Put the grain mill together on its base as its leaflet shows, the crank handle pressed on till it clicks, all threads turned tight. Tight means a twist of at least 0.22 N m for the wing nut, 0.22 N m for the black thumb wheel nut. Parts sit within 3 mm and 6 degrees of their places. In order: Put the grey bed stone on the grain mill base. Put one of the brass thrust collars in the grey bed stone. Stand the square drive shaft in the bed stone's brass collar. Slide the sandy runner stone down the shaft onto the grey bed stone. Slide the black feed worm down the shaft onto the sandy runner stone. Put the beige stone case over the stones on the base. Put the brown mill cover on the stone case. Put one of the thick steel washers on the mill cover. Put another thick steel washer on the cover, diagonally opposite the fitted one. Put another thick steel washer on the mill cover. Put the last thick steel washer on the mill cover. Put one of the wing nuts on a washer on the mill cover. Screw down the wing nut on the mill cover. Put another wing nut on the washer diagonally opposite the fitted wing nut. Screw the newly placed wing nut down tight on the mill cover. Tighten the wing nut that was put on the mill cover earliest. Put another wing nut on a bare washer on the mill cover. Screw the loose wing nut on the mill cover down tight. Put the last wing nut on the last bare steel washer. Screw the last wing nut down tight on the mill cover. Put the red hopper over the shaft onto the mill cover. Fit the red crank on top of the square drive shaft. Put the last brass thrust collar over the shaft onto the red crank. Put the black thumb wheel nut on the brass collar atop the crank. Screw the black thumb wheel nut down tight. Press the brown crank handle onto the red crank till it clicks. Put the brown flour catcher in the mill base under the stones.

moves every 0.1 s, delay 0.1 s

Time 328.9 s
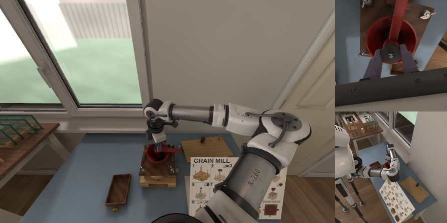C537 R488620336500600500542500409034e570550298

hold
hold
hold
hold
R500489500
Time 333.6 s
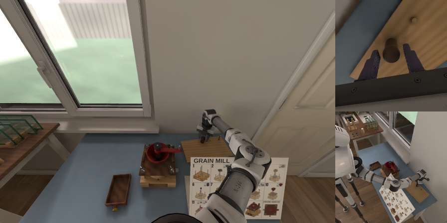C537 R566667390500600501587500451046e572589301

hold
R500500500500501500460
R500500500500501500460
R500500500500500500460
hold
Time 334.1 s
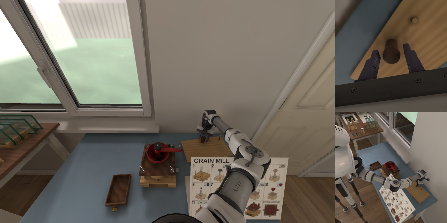C537 R566667390500600501587500450046e572589301

hold
R500500500500500500468
hold
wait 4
R500491500
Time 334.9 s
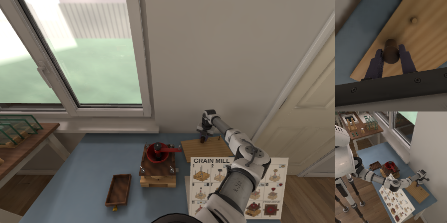C537 R566667390500600501587500450030e572589301

R500479500
R499464499
R497456496500499500500
R492452491499497500500
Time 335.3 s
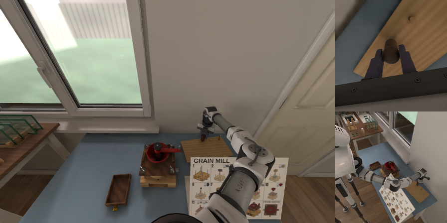C537 R566657390501600502587500450030e574582299

R486452486499496500500
R480457479499494500500
R475462474500493500500e513482481
R471468470500492500500
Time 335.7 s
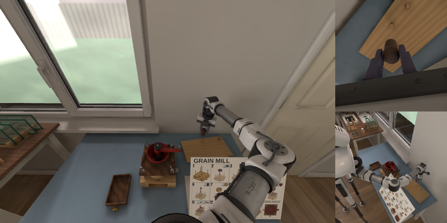C537 R559638383501600501590500456030e579572293

R469472468499491501500
R468474467499490501500
R468474466499490501500
R468473467499490501500
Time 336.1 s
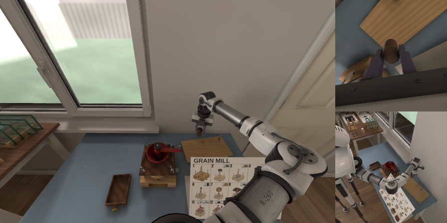C537 R546626369501600501595500469030e583566285

R467474467499491500500
R467474467500491500500
R467474466500490501500
R468473467499490501500
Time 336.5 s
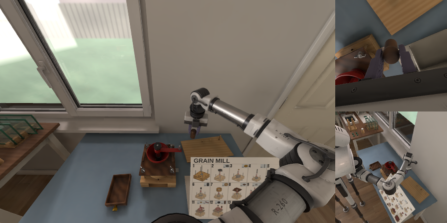C537 R533615355501600501598500482030e585559280

R468474467499491501500
R468475468499491500500
R471480470499491500500
R480493479499494501500
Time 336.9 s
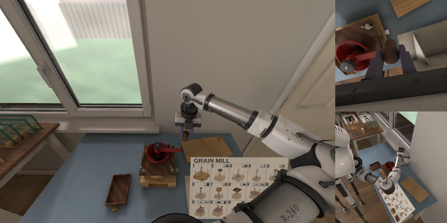C537 R519604341501600500600499495030e584553278

R489507489500497501500
R496509497
hold
hold
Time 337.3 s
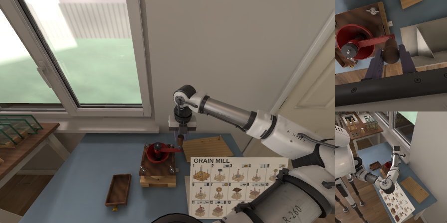C537 R515606337500600500600500499030e584553278

R499500500
R500501500
R500503500
R500505500
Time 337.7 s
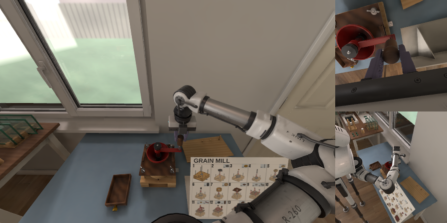C537 R515606337500600500600500499030e584554278

R500506500
R500506499
R500506499499500500500
R500506499
